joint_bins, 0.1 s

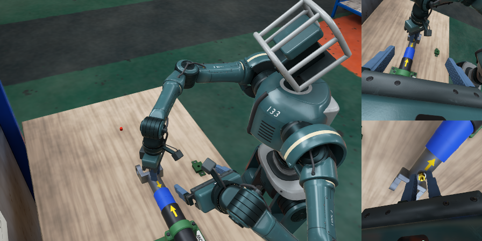R joints 99 -3 -97 61 -78 88 -92, 504 72 150, 0 1 -100, 42 91 1, 21. L joints 53 67 -10 102 -55 91 -28, 413 281 358, 23 -82 -52, -95 -32 7, 110. Torso joints 486. Base. Camera 573 798 1021, -15 -74 -66, -98 19 2

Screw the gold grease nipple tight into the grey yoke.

127 127 130 126 127 130 95 49 128 128 128 128 128 128 128 255 128 128 128 128
